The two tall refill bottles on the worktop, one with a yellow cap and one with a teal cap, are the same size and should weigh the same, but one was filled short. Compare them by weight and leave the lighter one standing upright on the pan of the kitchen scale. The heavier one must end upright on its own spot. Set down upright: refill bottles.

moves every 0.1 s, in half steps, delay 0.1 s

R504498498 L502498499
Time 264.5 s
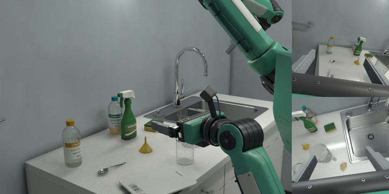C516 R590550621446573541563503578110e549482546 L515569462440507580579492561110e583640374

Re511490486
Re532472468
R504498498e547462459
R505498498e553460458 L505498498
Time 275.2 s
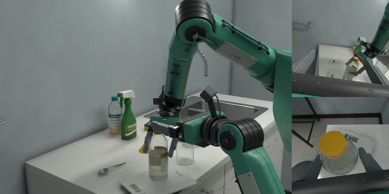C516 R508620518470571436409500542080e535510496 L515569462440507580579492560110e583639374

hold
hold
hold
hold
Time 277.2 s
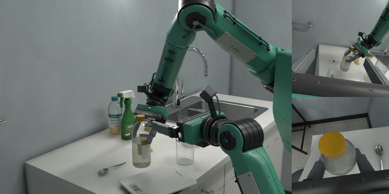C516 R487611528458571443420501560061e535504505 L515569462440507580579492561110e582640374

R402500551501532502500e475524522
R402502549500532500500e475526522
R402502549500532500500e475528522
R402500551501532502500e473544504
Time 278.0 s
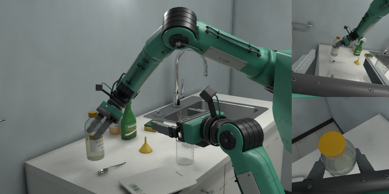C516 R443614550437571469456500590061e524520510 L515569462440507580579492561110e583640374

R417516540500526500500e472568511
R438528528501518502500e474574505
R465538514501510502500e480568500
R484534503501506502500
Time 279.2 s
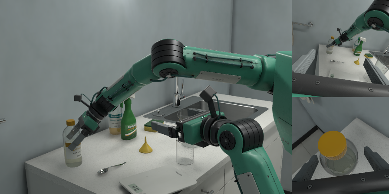C516 R424625558432570481474500596104e518538512 L515569462440507580579492560110e582640374

hold
hold
hold
hold
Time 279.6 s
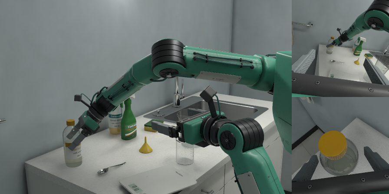C516 R424625557432570481474500596104e518538512 L515569462440507580579492560110e582640374

R512480501
R522460505
R533436514
R538422525500498500500e514446502
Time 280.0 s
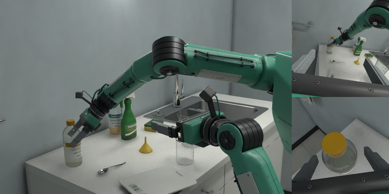C516 R427619558431570481474500596104e520532510 L515569462440507580579492560110e582640374

R540420543500496500500e512446521
R539426561500494500500e506456537
R535436572499492498500e503466549
R531442578499492498460
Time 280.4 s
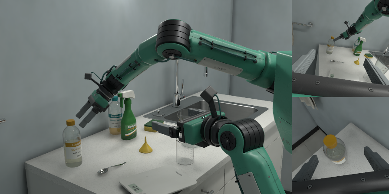C516 R435603569432570479470500595104e522521516 L515569462440507580579492560110e583640374

R531444583500492500460
R533444582499492503466
R536450583498492501500
R535454585500490500500
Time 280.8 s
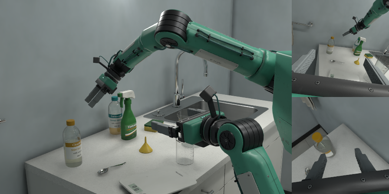C516 R442591587433570474464500593062e523516531 L515569462440507580579492560110e582640374

R534462588500490500500
R536468589500492500500e508492584
R537472591501492502500e509498588
R538476593499490503500
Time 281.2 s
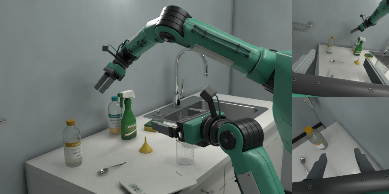C516 R449583607435570469458500591062e524514549 L515569462440507580579492560110e582640374

R537486591498490501500
R538490593500490500500
R537496591500490500500
R539502590500492500500
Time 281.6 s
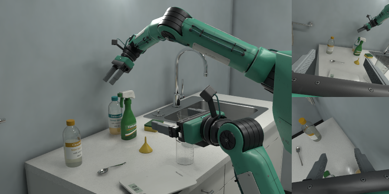C516 R456580628437569464450500587062e528518570 L515569462440507580579492560110e582640374

R535518581499492503500
R529534568499492503500
R518544540
R509542516
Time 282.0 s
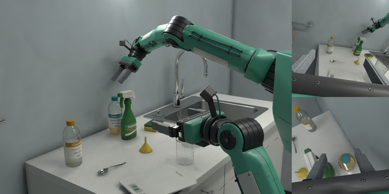C516 R462586646439568460445500584062e532528586 L515569462440507580579492560110e582640374

R504524500
hold
hold
hold
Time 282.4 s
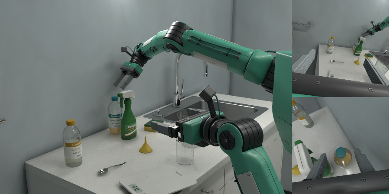C516 R463591647439568460445500584062e532530587 L515569462440507580579492561110e583640374

R496512495500498500500
R488528488500496500500
R483542482500494500500
R481546478500494500500
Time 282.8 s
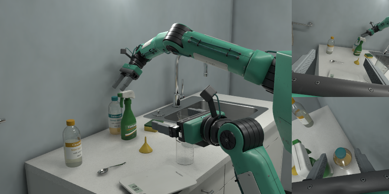C516 R461595645440568458444500583062e531534587 L515569462440507580579492560110e582640374

R485538481500496500500
R490526487500496500500
R496512491
hold
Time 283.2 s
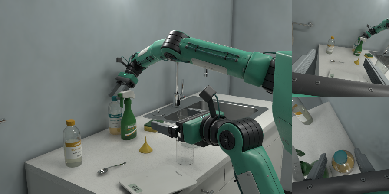C516 R457604642441568456441501580062e530539587 L515569462440507580579492560110e582640374

hold
R504496498501500502461
hold
hold
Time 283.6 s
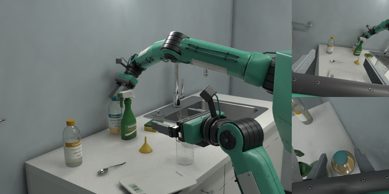C516 R457604642441568456441500580041e529539587 L515569462440507580579492561110e583640374

hold
R504494498
R504480500
R506464499
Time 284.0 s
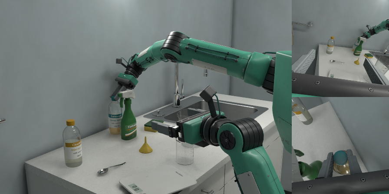C516 R457604642441568456441500581029e530538587 L515569462440507580579492561110e582640374

R509450500
R511446499500500500500
R506462499
R504486498
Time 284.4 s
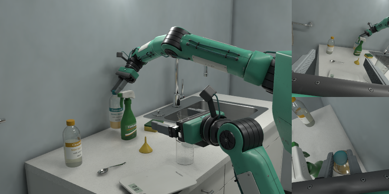C516 R458594643441568456441500580029e531533586 L515569462440507580579492560110e583640374

hold
hold
R504494498
hold
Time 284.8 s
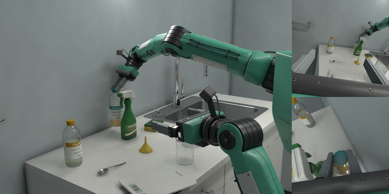C516 R458594643441568456441500580029e531533586 L515569462440507580579492560110e582640374

Re503500507
Re509492511
R504496498e514488516
R504488498e513488514
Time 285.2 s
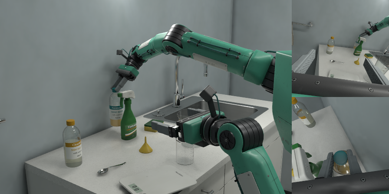C516 R458594643441568456441500580029e533531588 L515569462440507580579492560110e583640374

R504472498e509486505
R501454493e505482498
R497436484e504474489
R487436466500498500500e498472477
